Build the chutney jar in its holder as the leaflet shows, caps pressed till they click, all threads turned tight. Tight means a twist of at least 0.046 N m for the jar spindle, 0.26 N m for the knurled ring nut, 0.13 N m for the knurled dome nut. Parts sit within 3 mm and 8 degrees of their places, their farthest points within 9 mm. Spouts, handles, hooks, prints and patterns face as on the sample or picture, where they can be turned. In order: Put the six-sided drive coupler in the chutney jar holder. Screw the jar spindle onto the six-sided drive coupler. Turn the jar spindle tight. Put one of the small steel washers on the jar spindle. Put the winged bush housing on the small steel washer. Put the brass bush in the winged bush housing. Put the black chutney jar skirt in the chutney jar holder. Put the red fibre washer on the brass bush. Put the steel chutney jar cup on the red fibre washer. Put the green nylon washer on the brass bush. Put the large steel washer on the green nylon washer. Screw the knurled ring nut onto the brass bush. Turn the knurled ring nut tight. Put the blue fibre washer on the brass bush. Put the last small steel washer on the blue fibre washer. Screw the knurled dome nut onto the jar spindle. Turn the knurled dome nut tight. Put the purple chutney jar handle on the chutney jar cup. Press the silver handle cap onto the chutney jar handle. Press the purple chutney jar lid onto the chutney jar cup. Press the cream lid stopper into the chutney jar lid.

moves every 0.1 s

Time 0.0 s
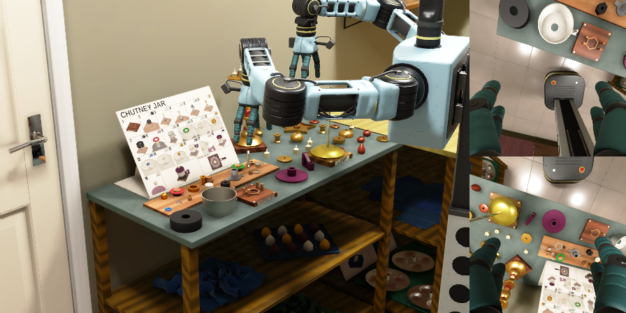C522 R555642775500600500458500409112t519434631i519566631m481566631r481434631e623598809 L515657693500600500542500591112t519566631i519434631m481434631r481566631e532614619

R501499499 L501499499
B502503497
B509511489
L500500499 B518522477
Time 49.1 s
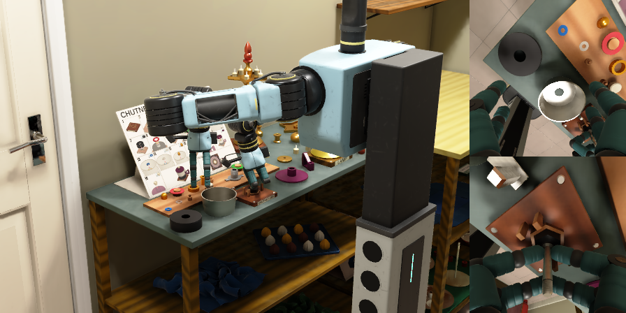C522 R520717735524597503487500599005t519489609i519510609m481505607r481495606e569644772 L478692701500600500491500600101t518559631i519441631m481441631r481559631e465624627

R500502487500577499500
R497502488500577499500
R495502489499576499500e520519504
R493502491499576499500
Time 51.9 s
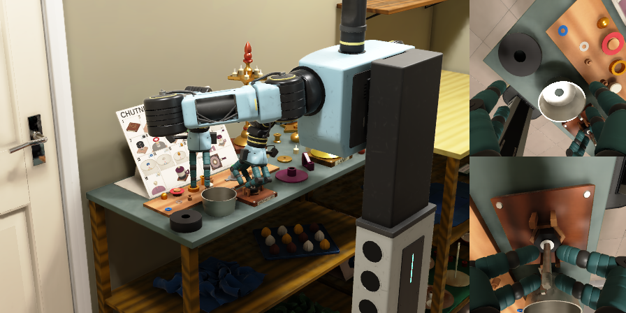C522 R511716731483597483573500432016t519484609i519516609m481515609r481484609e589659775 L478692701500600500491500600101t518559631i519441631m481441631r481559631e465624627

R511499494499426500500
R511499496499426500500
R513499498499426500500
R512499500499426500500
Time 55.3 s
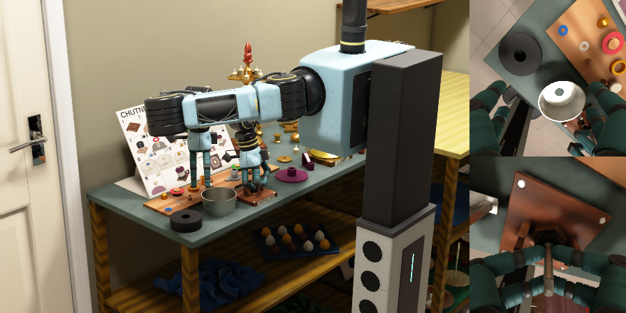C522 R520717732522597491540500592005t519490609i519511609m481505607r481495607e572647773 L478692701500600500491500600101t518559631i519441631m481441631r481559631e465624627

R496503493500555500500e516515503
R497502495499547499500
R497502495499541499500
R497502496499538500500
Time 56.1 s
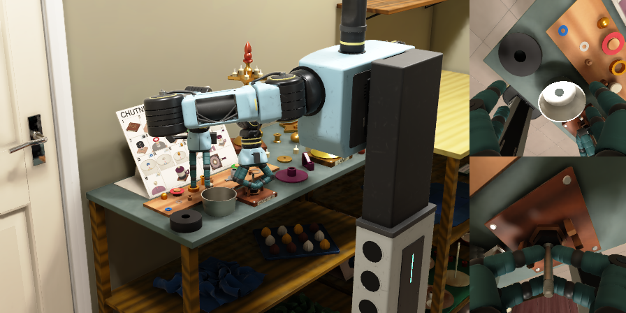C522 R516717729507597477596500526005t519490609i519511609m481505607r481495607e580653776 L477692701500600500491500600101t518559631i519441631m481441631r481559631e465624627

R496502500499535500500
R497502500499530500500
R498502500500524500500
R499502500500515500500
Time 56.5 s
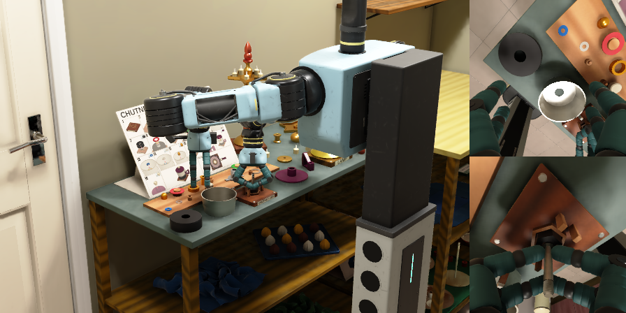C522 R514717729499597475600500496005t519490609i519511609m481505607r481495607e583655776 L478692701500600500491500600101t518559631i519441631m481441631r481559631e465624627

hold
hold
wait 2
R502500500t500506496i500491495m500494496r500506496
R502499500t500499500i500499500m500499500r500499500
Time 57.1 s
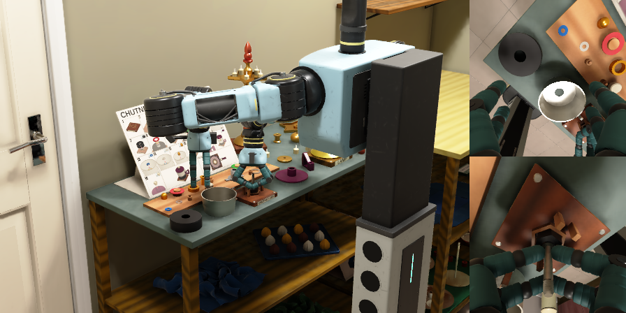C522 R514717729498597476600500492005t519490609i519511609m481505607r481495607e584655776 L477692701500600500491500600101t518559631i519441631m481441631r481559631e465624627

Rt500498500i500502500m500502500r500498500
R501497500t500496500i500505500m500504500r500496500
R501493500t500494500i500508500m500508500r500493500
R501487500i500504500m500508501r500493501
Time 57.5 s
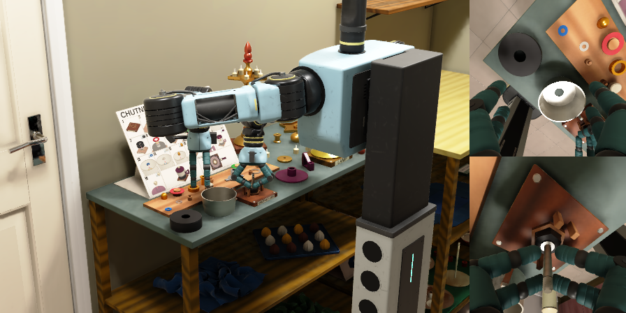C522 R514716729498597475600500491015t519485609i519516609m481511608r481489608e584655776 L478692701500600500491500600101t518559631i519441631m481441631r481559631e465624627

R501477500t500498500i500501500r500494501
R501469500
R501467500r500498501
R501471501
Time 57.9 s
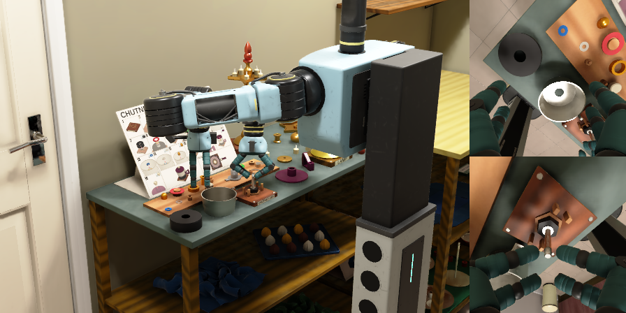C522 R514707729497597475600500491016t519484609i519516609m481515609r481485609e583652778 L477692701500600500491500600101t518559631i519441631m481441631r481559631e465624627

R503481503500497500500
R504489509500491499500t500498500i500502500m500503500r500497500
R508495522500477500500
R512499536500463500500r500498500
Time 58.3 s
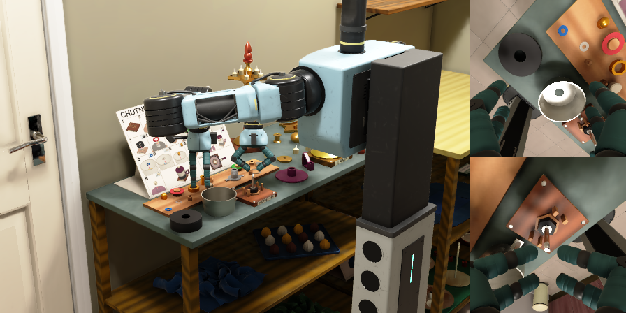C522 R515703733501597476600500504019t519482609i519518609m481517609r481482609e583649780 L477692701500600500491500600101t518559631i519441631m481441631r481559631e465624627

R516500550501449500500
R518500559501441500500
R519500566501436501500
R519500569501434501500
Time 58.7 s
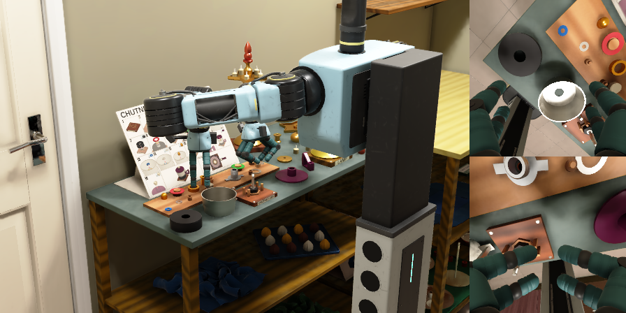C522 R521704752515597482578500563020t519482609i519518609m481518609r481482609e586644783 L477692701500600500491500600101t518559631i519441631m481441631r481559631e465624627

R517499571501433501500
R516500572501433501500
R513502573501433501500
R512507573501433501500
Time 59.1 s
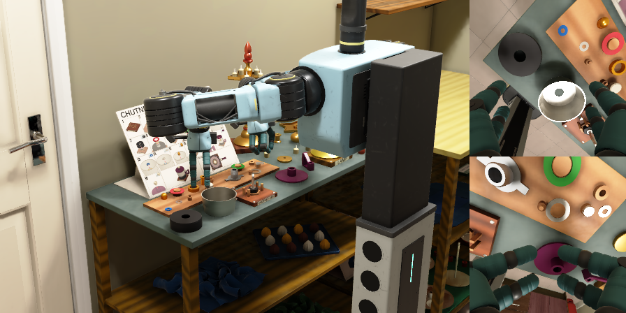C522 R525704775522598496516501599020t519482609i519518609m481518609r481482609e588638787 L478692701500600500491500600101t518559631i519441631m481441631r481559631e465624627

R509517571501435501500
R508527567500438501500
R506530554500450501500
R504526539500463501500
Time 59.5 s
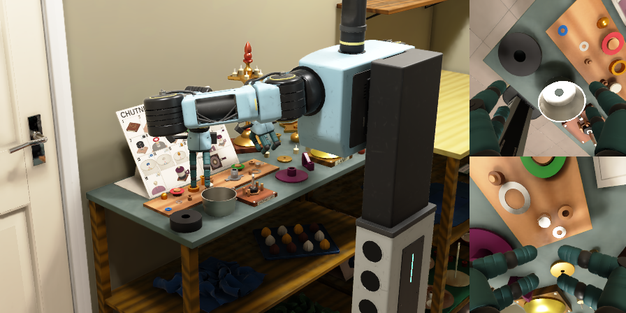C522 R527712796519598508455501589020t519482609i519518609m481518609r481482609e590637788 L478692702500600500491500600101t518559631i519441631m481441631r481559631e465624627

R502517522501478501500
hold
hold
hold
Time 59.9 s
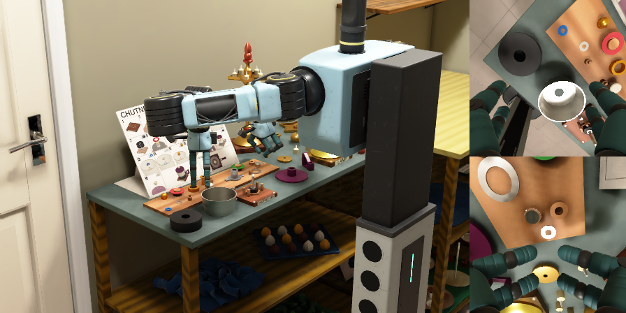C522 R527715800518598512443500582020t519482609i519518609m481518609r481482609e590638788 L478692701500600500491500600101t518559631i519441631m481441631r481559631e465624627

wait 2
R501499500
R501500500
R500503500
R500505500
R499507499500499501500
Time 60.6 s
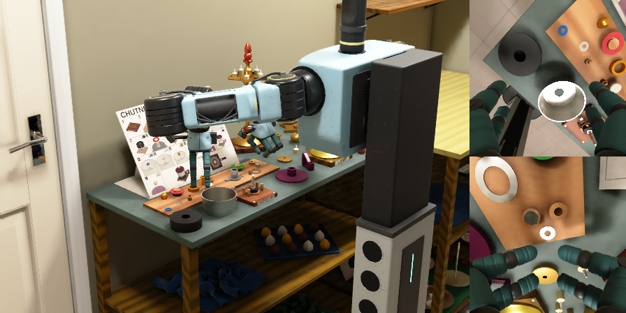C522 R527716800517598512443500582020t519482609i519518609m481518609r481482609e590638788 L478692701500600500491500600101t518559631i519441631m481441631r481559631e465624627

R499507499
R500507499
R501506499
R501506500
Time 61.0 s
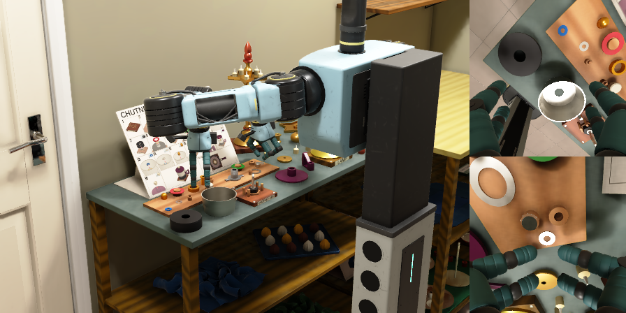C522 R526718800517598512442500582020t519482609i519518609m481518609r481482609e590639787 L478692701500600500491500600101t518559631i519441631m481441631r481559631e465624627

R501506500
R501507500
R501507499
R501507499
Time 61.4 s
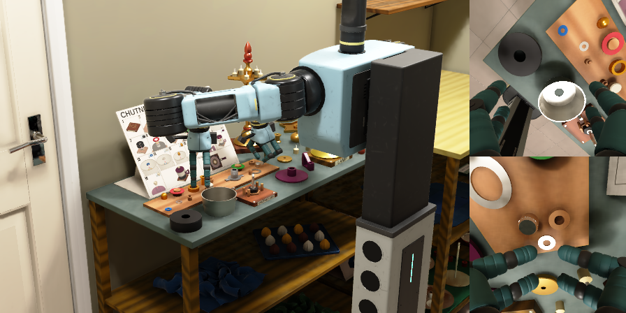C522 R526720800516598512442500582020t519482609i519518609m481518609r481482609e589640787 L478692701500600500491500600101t518559631i519441631m481441631r481559631e465624627

R501506499
R501506500
R501505499
hold
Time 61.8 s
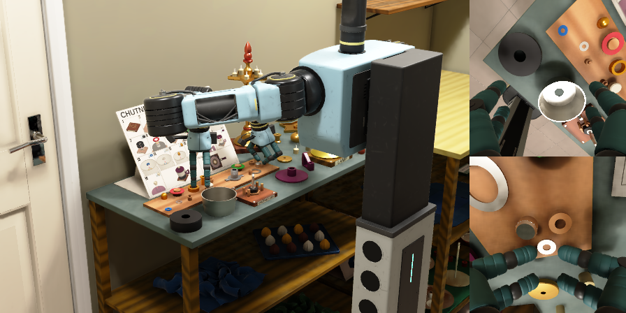C522 R526722800516598512442500582020t519482609i519518609m481518609r481482609e589641786 L478692701500600500491500600101t518559631i519441631m481441631r481559631e465624627

R501499499
hold
hold
hold
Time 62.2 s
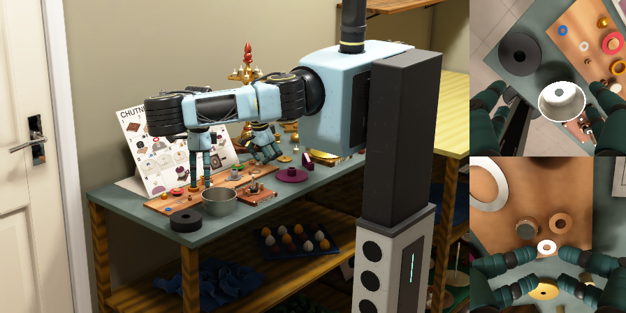C522 R526722800516598512442500582020t519482609i519518609m481518609r481482609e589641786 L477692702500600500491500600101t518559631i519441631m481441631r481559631e465624627

hold
hold
Rt500505500i500495500m500495500r500505500
hold
R501500500t500505500i500495500r500505500
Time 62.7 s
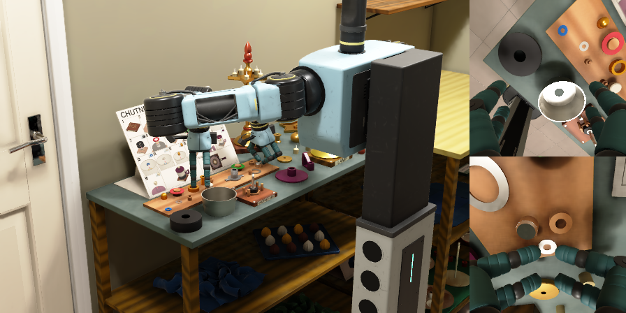C522 R526722800516598512442500582012t519486609i519514609m481514609r481486609e589641786 L478692701500600500491500600101t518559631i519441631m481441631r481559631e465624627

Rt500505500i500495500m500495500r500505500
Rt500505500i500495500m500495500r500505500
Rt500500499i500499500r500505500
Rt500500499i500500499m500495500r500505500
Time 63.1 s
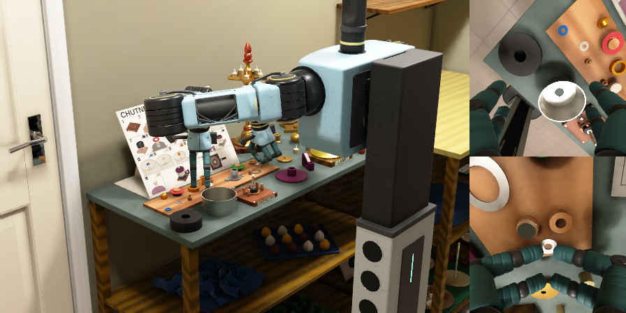C522 R526722800516598512442500582010t519488610i519513610m481510609r481491609e589641786 L478692701500600500491500600101t518559631i519441631m481441631r481559631e465624627

Rm500495500r500505500
Rm500495500
Rt500502499i500497499m500499499r500501499
Rt500503498i500495497m500498497r500503496
Ri500494497m500497496r500504496
Rt500504498
hold
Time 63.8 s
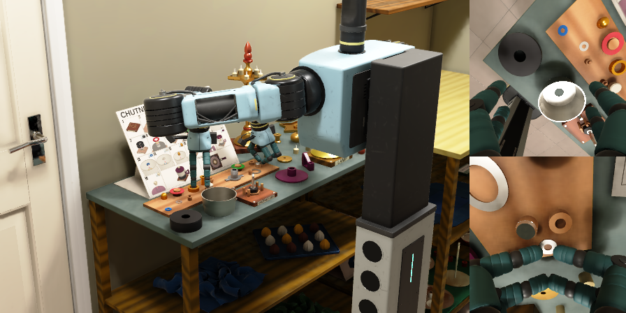C522 R526722800516598512442500582010t519488609i519513609m481506608r481494608e589641786 L478692701500600500491500600101t518559631i519441631m481441631r481559631e465624627

hold
R501498499
R501496499
R501492499
R501487500
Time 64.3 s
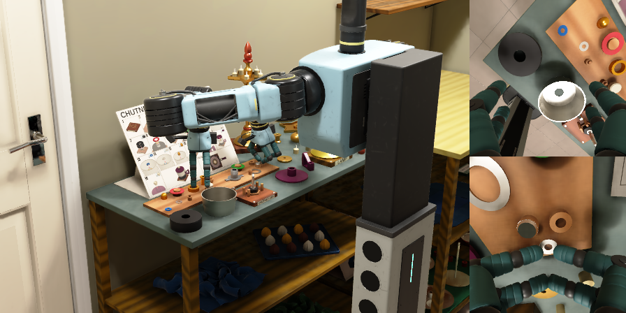C522 R526721800516598512442500581009t519488609i519513610m481506608r481494608e589640787 L478692702500600500491500600101t518559631i519441631m481441631r481559631e465624627

R501478500
R501469499
R500462491
R498459479
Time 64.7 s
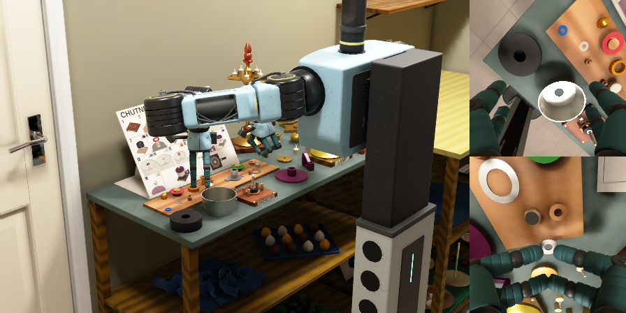C522 R526713800516598512442500582009t519488609i519513610m481506608r481494608e591637788 L478692701500600500491500600101t518559631i519441631m481441631r481559631e465624627

R496463459
R493470440
R492481424
R490489416
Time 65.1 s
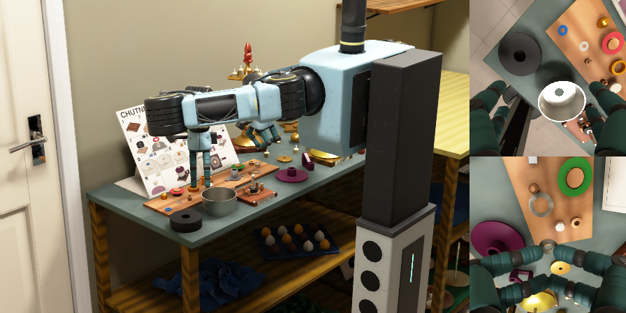C522 R525703784516598512442499581009t519488609i519514610m481506608r481494608e590634789 L478692701500600500491500600101t518559631i519441631m481441631r481559631e465624627

R490495413
R490498412
R490500413
R491500418
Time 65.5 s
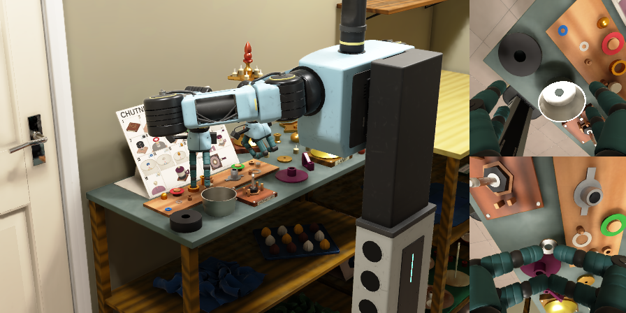C522 R521702757516598513442499582009t519488609i519513610m481506608r481494608e580637784 L478692701500600500491500600101t518559631i519441631m481441631r481559631e465624627

R493500433
R496499452
R498499472
hold
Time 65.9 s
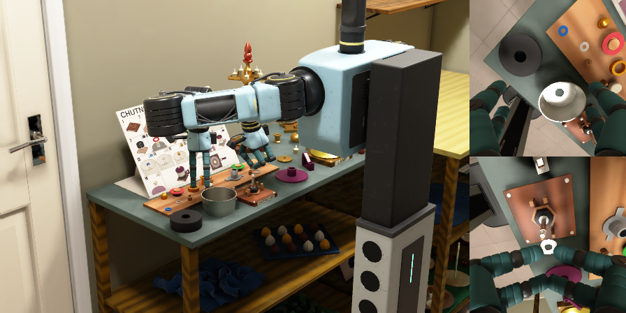C522 R519702739517598513442499582009t519488609i519513610m481506608r481494608e572639777 L477692701500600500491500600101t518559631i519441631m481441631r481559631e465624627

R501500496i500493495
hold
hold
hold
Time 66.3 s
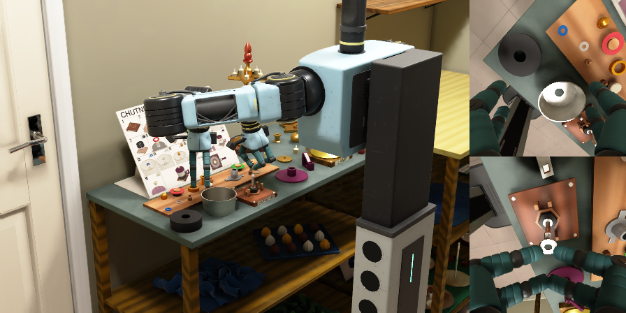C522 R519702737516598512442500582009t519488609i519513610m481506608r481494608e571639777 L477692701500600500491500600101t518559631i519441631m481441631r481559631e465624627

hold
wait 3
R502501500
R502503500
R502506500
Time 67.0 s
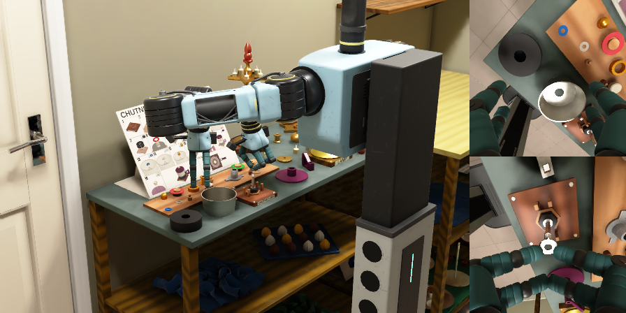C522 R519702738516598512442500582009t519488609i519513610m481506608r481494608e571639777 L477692701500600500491500600101t518559631i519441631m481441631r481559631e465624627

R501507500501500501500
R501507500
R501507500
R502507500
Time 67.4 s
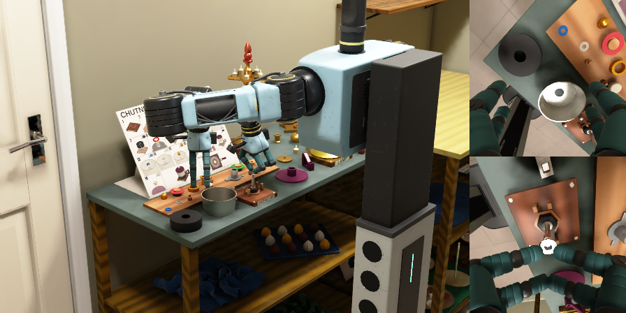C522 R519705738516598513442499582009t519488609i519513610m481506608r481494608e571640776 L477692701500600500491500600101t518559631i519441631m481441631r481559631e465624627

R502507500
R502507500
R501508500
R501508500
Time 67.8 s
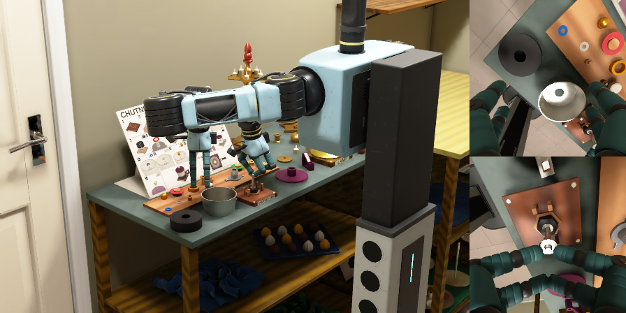C522 R519707738516598513442499582009t519488609i519513610m481506608r481494608e571641776 L477692701500600500491500600101t518559631i519441631m481441631r481559631e465624627

R501508500
R501507500
R502507500
R502507500
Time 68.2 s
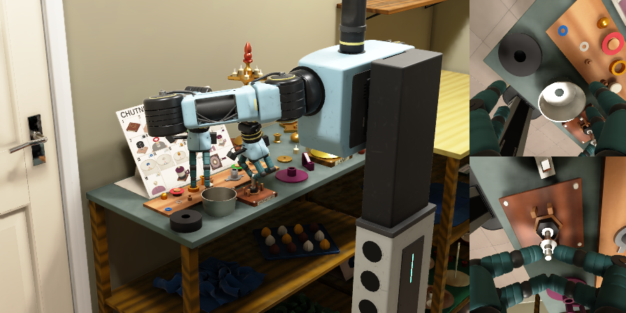C522 R519710738516598513442499582009t519488609i519513610m481506608r481494608e571642775 L477692701500600500491500600101t518559631i519441631m481441631r481559631e465624627

R502508500
R501508500
R501508500
R501507500
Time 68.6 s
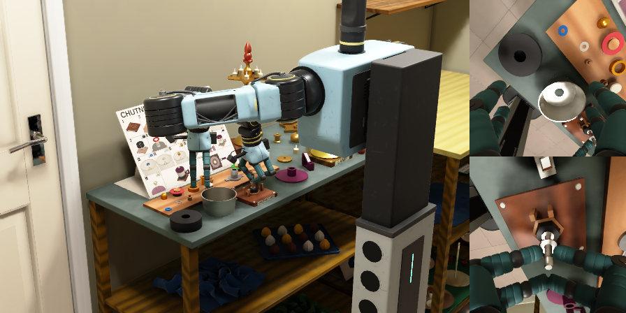C522 R519713738516598513442499582009t519488609i519513610m481506608r481494608e571643775 L477692701500600500491500600101t518559631i519441631m481441631r481559631e465624627

R501507500
R502507500
R502508500
R502508500
